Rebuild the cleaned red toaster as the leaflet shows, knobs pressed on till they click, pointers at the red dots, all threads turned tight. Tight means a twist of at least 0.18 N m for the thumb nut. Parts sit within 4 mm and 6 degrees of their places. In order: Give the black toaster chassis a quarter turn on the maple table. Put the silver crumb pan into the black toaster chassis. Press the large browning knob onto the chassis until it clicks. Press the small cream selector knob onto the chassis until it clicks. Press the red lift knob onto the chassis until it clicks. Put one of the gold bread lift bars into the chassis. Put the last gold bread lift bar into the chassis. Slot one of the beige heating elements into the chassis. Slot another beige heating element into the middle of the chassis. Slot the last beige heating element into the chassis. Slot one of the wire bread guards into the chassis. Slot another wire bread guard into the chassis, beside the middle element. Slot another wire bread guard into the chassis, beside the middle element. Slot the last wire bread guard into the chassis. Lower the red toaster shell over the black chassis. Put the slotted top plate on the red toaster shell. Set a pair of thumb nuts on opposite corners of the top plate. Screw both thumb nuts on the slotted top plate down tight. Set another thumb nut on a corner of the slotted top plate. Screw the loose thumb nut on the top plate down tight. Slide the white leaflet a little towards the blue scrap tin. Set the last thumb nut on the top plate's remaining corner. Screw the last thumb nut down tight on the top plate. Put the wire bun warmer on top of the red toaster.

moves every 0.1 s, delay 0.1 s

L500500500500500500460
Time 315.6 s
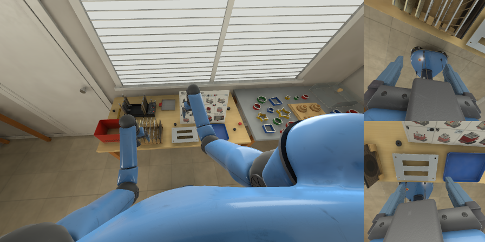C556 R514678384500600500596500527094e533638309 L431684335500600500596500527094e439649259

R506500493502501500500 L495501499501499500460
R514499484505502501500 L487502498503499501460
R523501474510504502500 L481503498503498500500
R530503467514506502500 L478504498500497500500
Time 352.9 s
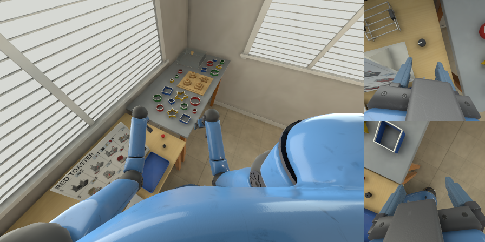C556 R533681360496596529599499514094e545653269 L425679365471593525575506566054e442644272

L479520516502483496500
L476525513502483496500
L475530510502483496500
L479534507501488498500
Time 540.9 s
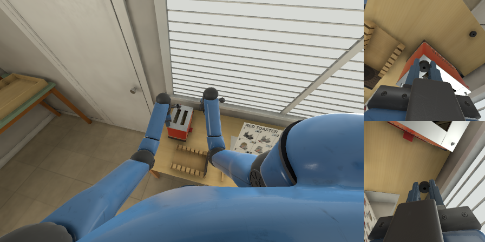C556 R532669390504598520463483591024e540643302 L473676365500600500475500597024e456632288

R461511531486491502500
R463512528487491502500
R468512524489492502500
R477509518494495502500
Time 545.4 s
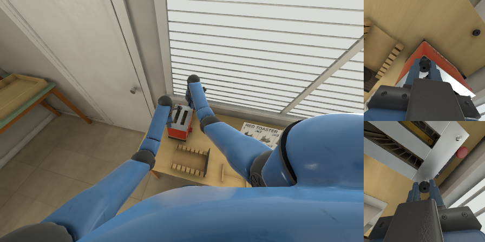C556 R516678405500600500451501587024e532622327 L475681365500600500475500597023e456632288

R500508500
R500507500
R500504500
hold
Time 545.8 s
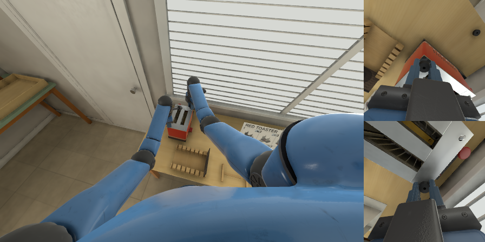C556 R516681405500600500451500587023e532623327 L475681365500600500475500597023e456632288

hold
hold
R500500500500522500500 L500501500500523500500
R500500500500544500500 L500501500500546500500
R500500500500551500500 L500501500500553500500
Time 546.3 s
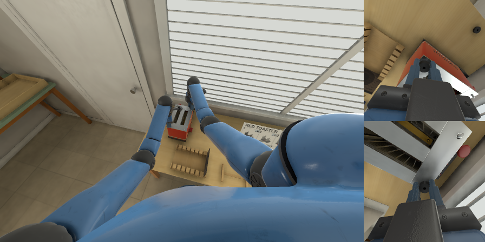C556 R516681405500600499473501596023e532623327 L475681365500600500499500600023e456632288

R500500500500551500500 L500501500500554500500
R500500500500551500500 L500501500500554500500
R500500501500552500500 L500501500500554500500
R500500501500552500500 L500501500500555500500
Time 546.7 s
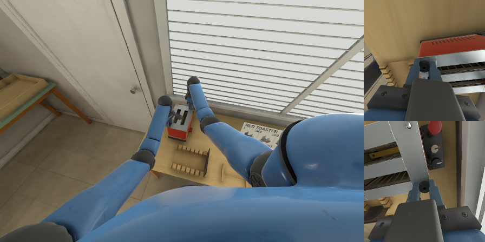C556 R516681405500600499558501582023e532622327 L475681365500600500579500561023e456632288

R500500501500552500500 L500501500500555500500
R500500500500552500500 L500501500500554500500
R500500500500552500500 L500501499500554500500
R500500500500551500500 L500501499500554500500
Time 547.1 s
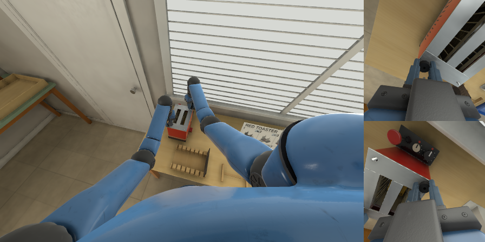C556 R516681405499600500597501525023e532623327 L475681365500600500600500492023e456632288

R500500500500552499500 L500501499500554500500
R500500500500552499500 L500501499500553500500
R500500500500552500500 L500501499500553500500
R500500500500552500500 L499501499500554500500
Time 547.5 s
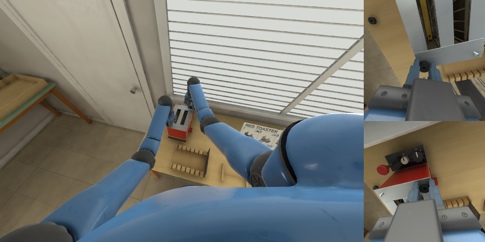C556 R516681405500600500586500448023e532623326 L475681365500600500562500421023e456632288

R500500500500551500500 L499501499500554500500
R500500500500551500500 L499501499500554500500
R500500500500552500500 L499501499500554500500
R500500500500552500500 L499501499500554500500
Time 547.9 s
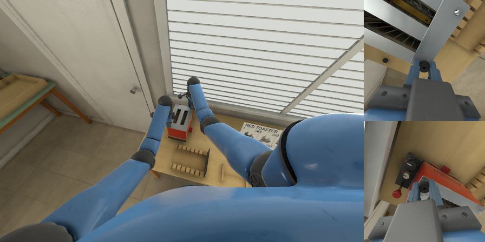C556 R516681405500600500513500401023e532623326 L475681365500600500473500404023e456632288

R500500500500552500500 L499501500500554500500
R500499500500552500500 L499501500500553500500
R500499500500552500500 L499501500500553500500
R500499500500551500500 L499501500500554500500
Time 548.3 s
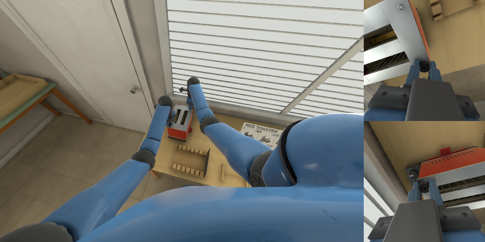C556 R516681405500600500438500422023e532623326 L475681365500600500411500454023e456632288

R500499500500548500510 L499501500500550501510
R500499500500530500508 L499501500500530501508
R500499500500510500500 L499501500500510500500
hold
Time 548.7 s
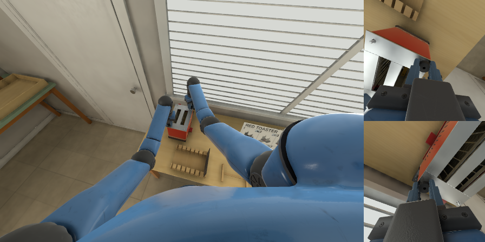C556 R516681405500600500409501458033e532623326 L475682365500600500400500501023e456632288

hold
hold
R500500500500496500500 L500499500500496500500
R500500500500477500500 L500499500500477500500
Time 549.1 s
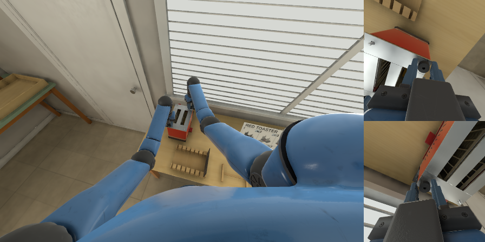C556 R516681405500600500410500457031e532623326 L475682365500600500400500500031e456632288

R500500500500456500500 L500499500500456500500
R500500499500448500500 L500499500500448500500
R500500499500446500500 L500500499500446500500
R500500500500446500500 L500500499500446500500
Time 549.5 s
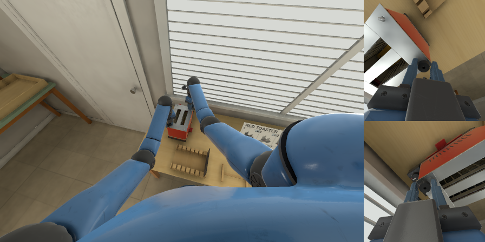C556 R516681405500600500455501411031e532623326 L475682365500600500421500439031e456632288

R500499500500446500500 L501500500500446500500
R500499500500446500500 L501499500500446500500
R500500500500446500500 L500499500500446500500
R500500500500445500500 L500500500500445500500
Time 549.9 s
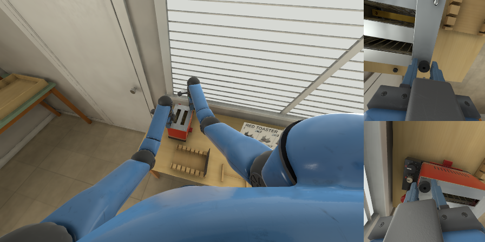C556 R516681405500600501545501411031e532623326 L475682365500600500502500400031e456632288

R500499500500445500500 L500500500500445500500
R500499500500446500500 L500500500500446500500
R500500499500446500500 L500500500500446500500
R500500499500446500500 L500499500500446500500
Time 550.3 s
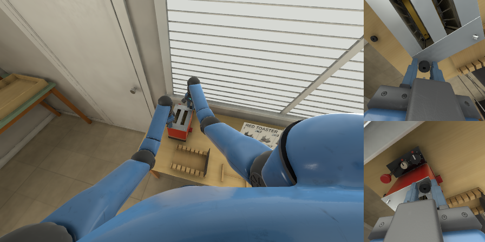C556 R516681405499600501593501464031e532623326 L475682365500600500569500427031e456632288

R500500500500446500500 L500499500500446499500
R500499500500446500500 L500500499500446499500
R500499500500446499500 L500500499500446500500
R500500499500446499500 L500500500500446500500
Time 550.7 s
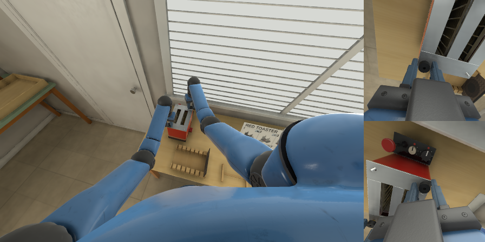C556 R516681405500600500584500554031e532623327 L475682365500600500599500512031e456632288

R499500499500446500500 L500500500500446500500
R500500499500446500500 L500499500500446500500
R500500500500446500500 L500499500500446500500
R500500500500446500500 L500500500500446500500
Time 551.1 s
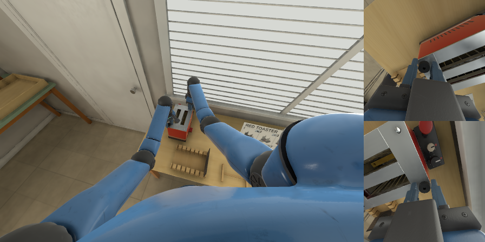C556 R516681405500600500517500599031e532623327 L475682365500600500557500582031e456632288

R500499500500445500500 L500500499500445500500
R500499500500446500500 L500499499500446500500
R500500500500446500500 L500500500500446500500
R500500499500446500500 L500500500500446500500
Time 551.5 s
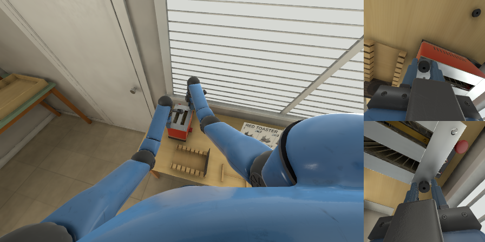C556 R516681405500600499446500584031e532622327 L475682365500600500488500599031e456632288

R500500499500450500500 L500499500500450500500
R500500500500469500500 L500499500501469500500
R500499500500489500500 L500500499501489500500
L500500499
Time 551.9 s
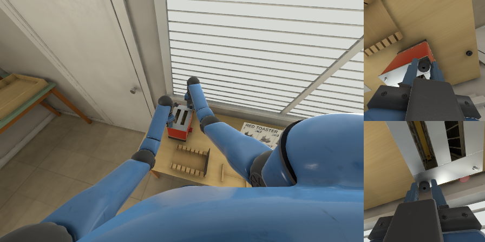C556 R516681405500600499408501540031e532622327 L475682365500600501435499576031e456632288

R500500499501500500469 L500500500500500500469
hold
R500500500
hold
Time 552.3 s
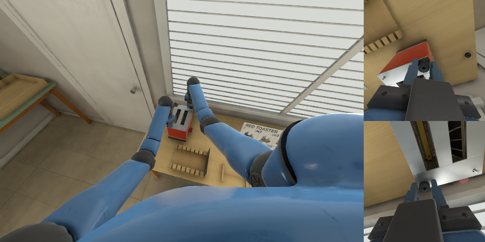C556 R516681405500600500408500539026e532623326 L475682365500600501434499575024e456632288

hold
hold
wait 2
R500499500500524500500 L500499500500524500500
R500499500500547500500 L500499500500547500500
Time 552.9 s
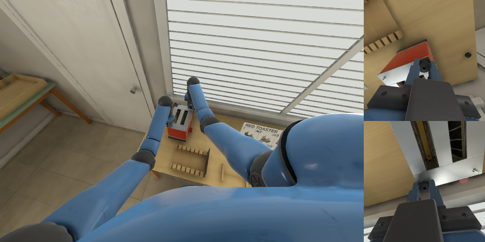C556 R516681405500600500410500544024e532623326 L475682365500600500438499579023e456632288

R500499500500553500500 L500499500500553500500
R500499500500554500500 L500499500500554500500
R500499500500555501500 L500499500500555500500
R499499500500555501500 L500499500500555500500
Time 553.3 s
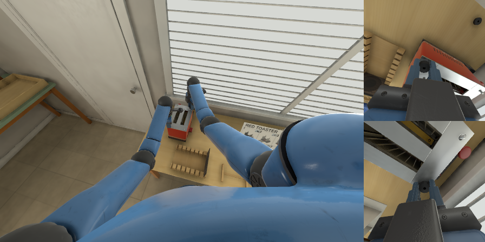C556 R516681405500600500471500596024e532623326 L475682365500600500516499599023e456632288

R499499500500554500500 L500499500500554500500
R499499500500554500500 L500499500500554500500
R499499501500554500500 L500499500500554500500
R500499501500554500500 L500499500500554500500
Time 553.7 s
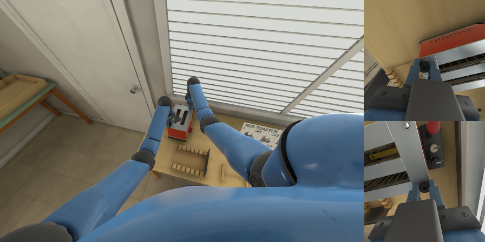C556 R516681405500600500561500579024e532623327 L475682365501600500589499545023e456632288

R500499501500554500500 L500499500500554500500
R500499501500554500500 L500499500500555500500
R500499501500554500500 L500499500500554500500
R500499501501555500500 L500499500500554500500
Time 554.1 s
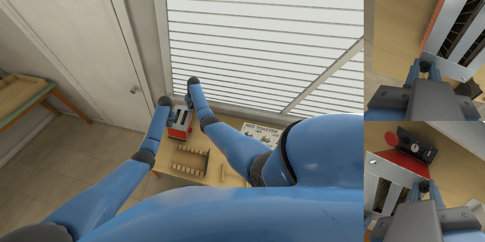C556 R516681405500600499598500519024e532623327 L475682365501600500597499474023e456632288

R500499501501555500500 L500499500500554500500
R500499501500554500500 L499499500500554500500
R500499501500554500500 L499499500500554500500
R500499501501554500500 L499499500500554500500
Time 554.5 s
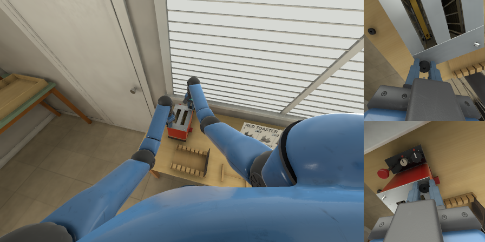C556 R516681405499600500573500431024e532623327 L475682365500600499536499407023e456632288

R500499501501554500500 L500499500500555500500
R500499501500554500500 L500499500500554500500
R500499501500554500500 L499499500500554500500
R500499501500554500500 L499499500500554500500
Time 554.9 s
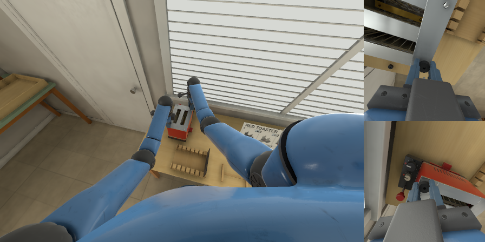C556 R516681405500600500498500400024e532623326 L475682365500600499455499411023e456632288

R500499501500555500500 L499499500500555500500
R500499501500555500500 L499498500500554500500
R500498500500554500500 L499498500500554500500
R500498500500550500510 L500498500500551500510
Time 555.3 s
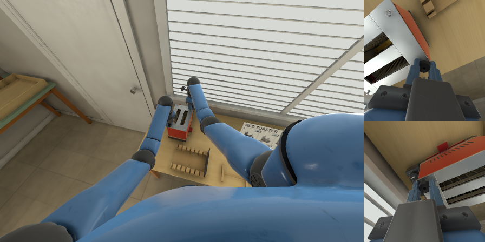C556 R516681405500600500425500434024e532623326 L475682365499600500404499473023e456632288

R500498500500531500507 L500498500500531500508
R500498500500511500500 L499498500500510500500
hold
L499498500500500500500
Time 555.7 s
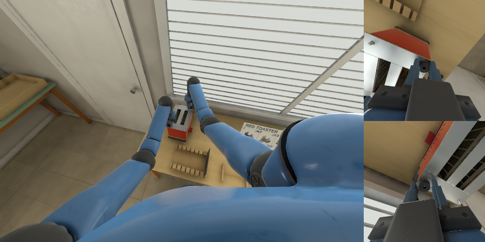C556 R516681405500600500409500458031e532623326 L475682365499600500400499501030e456632288

hold
R500501500500496500500 L500501499500496500500
R500500500500477500500 L500500499500477500500
R500499500500456500500 L501500500500456500500
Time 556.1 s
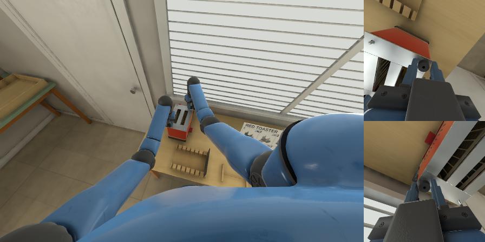C556 R516681405500600500413500451031e532623327 L475682365499600500400499494031e456632288

R500499499500447500500 L501500500500447500500
R500500499500446500500 L500500499500446500500
R500500500500446500500 L500499499500446500500
R500500500500446500500 L500499500500446500500
